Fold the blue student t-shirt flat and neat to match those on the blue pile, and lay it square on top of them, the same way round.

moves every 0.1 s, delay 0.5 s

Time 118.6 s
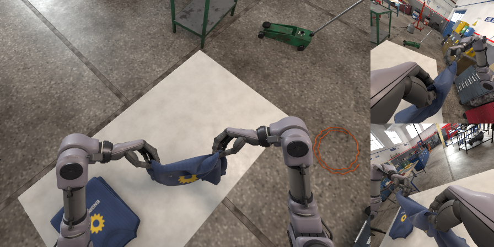C569 R527642279439550439440522577001t514544622i521559625m505560625r489552621l470555609e588647216 L474641269565550442446477419000t514456622i522440626m505441626r489446623l471448609e419649204

hold
hold
R500499501
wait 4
B498501503
B492505512
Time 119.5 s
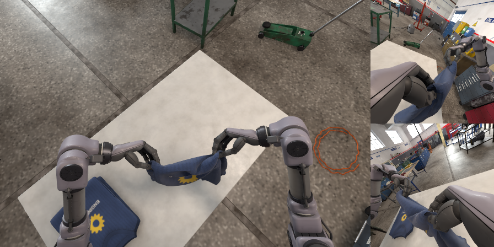C569 R527641279439550438440522577001t514544622i521559625m505560625r489552621l470555609e588647217 L474641269565549443446478419000t514456622i522440626m505441626r489446623l471448609e419649204

B484509525
R499501499 B475514537
B467518547
B460522557
Rt507534479 B456524564
Rl500499500 B451526570
B449526573
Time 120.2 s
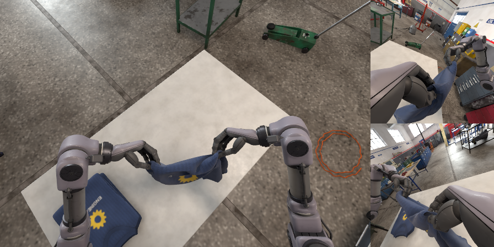C568 R524641279441550436437522575001t514543622i521559625m505560625r489552621l470555609e586646218 L471640267567549445449478417000t514456622i522440626m505441626r489446623l471448609e418649197

B448527576
Ri498479491 B447527577
B449526573
B451525570
B457523563
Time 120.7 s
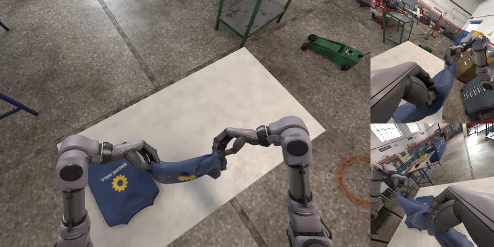C569 R520640274444550434434522572001t514543622i521558624m505560625r489552621l470555609e583645216 L468640260569550448452478415000t514456622i522440626m505441626r489446623l471448609e416648186

B462521556
Rt507535479 B468517547
B476513535
B483509525
Ri498479490 B492505513
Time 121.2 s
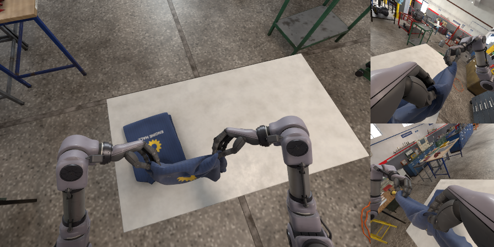C569 R516641272444550433434522572001t514543622i521558625m505560625r489552621l470554609e582646215 L464640258570549448452478415000t514456622i522440626m505441626r489446623l471448609e414648189

hold
hold
hold
hold
hold
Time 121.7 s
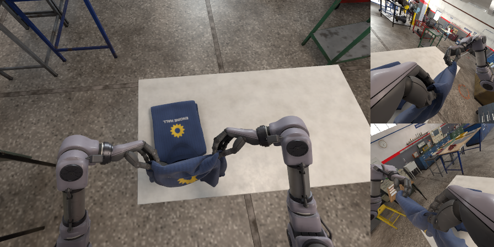C569 R527641276441550437438522575001t514543622i521558625m505560625r489552621l470554609e589647215 L474641265567549444448478418000t514456622i522440626m505441626r489446623l471448609e421649198

hold
L500500500
hold
hold
hold
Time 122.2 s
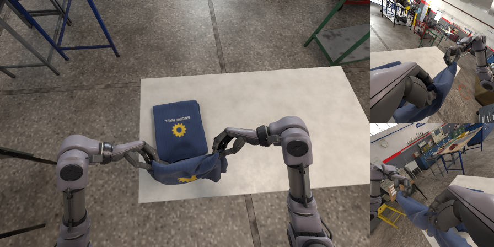C569 R526643276439550438440522577001t514543622i521558625m505560625r489552621l470554609e588648214 L474643267565549443446478419000t514456622i522440626m505441626r489446623l471448609e419651201

hold
hold
hold
hold
hold
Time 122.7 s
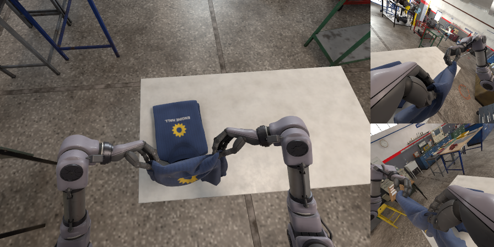C569 R526643276439550438440522577001t514543622i521558625m505560625r489552621l470554609e588648214 L474643267565549443446478419000t514456622i522440626m505441626r489446623l471448609e419651201

hold
hold
R500502500 L500502500
R500508500e500508500 L500508500e499508500
R500517500e501517500 L500516500e499517500
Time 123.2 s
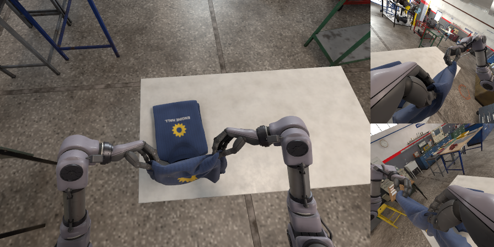C569 R526643276439550438440522577001t514543622i521558625m505560625r489552621l470554609e588648214 L474643267565549443446478419000t514456622i522440626m505441626r489446623l471448609e419651201

R500523500e500522500 L500523500e500522500
R500525500e498522498 L500526500e502522498
R500523500e499521499 L500524500e501521499
R500520500e500520500 L500520500e499520500
R500519501e501520501 L500519501e499520501
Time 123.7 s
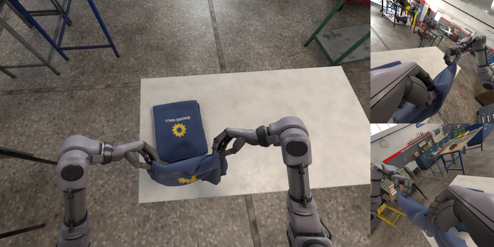C569 R526647276439550438440522577001t514543622i521558625m505560625r489552621l470554609e587652214 L474647266565549443446478419000t514456622i522440626m505441626r489446623l471448609e419655201

R500515500e503519502 L500515500e497519502
R500508500e504512503 L500507500e495513503
hold
hold
hold
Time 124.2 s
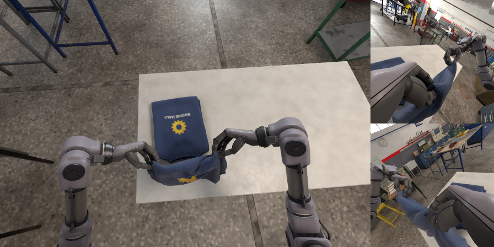C569 R526645277440550438439522576001t514543622i521558625m505560625r489552621l470554609e587649215 L474645267566549443447478418000t514456622i522440626m505441626r489446623l471448609e420652201

hold
hold
hold
B506500500
B519502500
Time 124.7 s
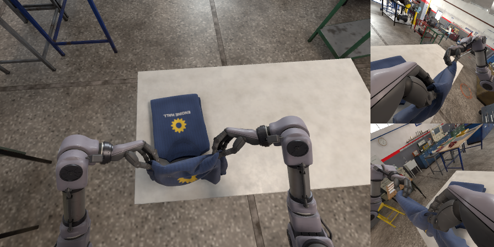C568 R528639280440550437438522576001t514543622i521558625m505560625r489552621l470554609e591645219 L476639269567549444448478418000t514456622i522440626m505441626r489446623l471448609e422647202

B534504500
B547506500
B552507500
B550507500
B544506500
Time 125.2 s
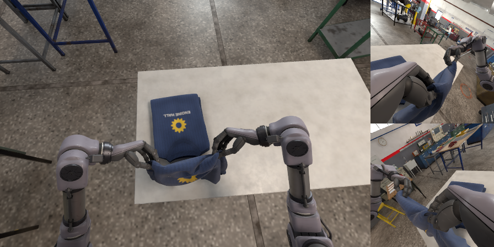C568 R528640280440550437438522575001t514543622i521558625m505560625r489551621l470554609e590645222 L476639269567549444448478418000t514456622i522440626m505441626r489446623l471448609e422647205

B532504500
B516502500
hold
R501501496
hold
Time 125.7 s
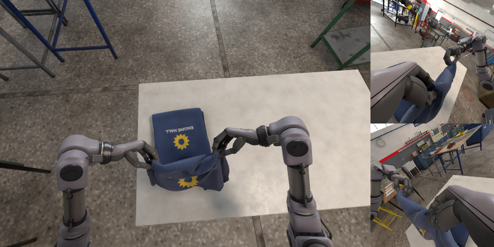C568 R526641288439550438440522577001t514543622i521558625m505560625r489551621l470554609e587646225 L473640278565549443446478419000t514456622i522440626m505441626r489446623l471448609e418649212

hold
hold
hold
hold
hold
